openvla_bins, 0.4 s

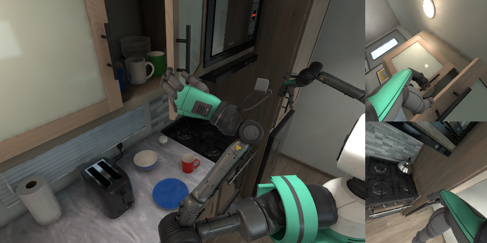R 528 -110 1077, 0 83 56, -8 -56 82, 96, tips 15 -12 123, 21 106 124, 4 106 125, -13 107 122, -28 104 102. L -13 -117 523, -40 -67 62, 86 -4 51, 26, tips 15 -26 124, 24 -68 125, 6 -67 126, -10 -40 66, -21 -39 60. Camera 983, 0 -83 -56

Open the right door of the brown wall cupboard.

128 128 128 128 128 128 255 128 128 128 128 128 128 128 128 128 128 128 128 128 128 128 94 149 158 116 181 130 68 128 128 128 128 128 128 128 128 128 128 128 128 128 128 128
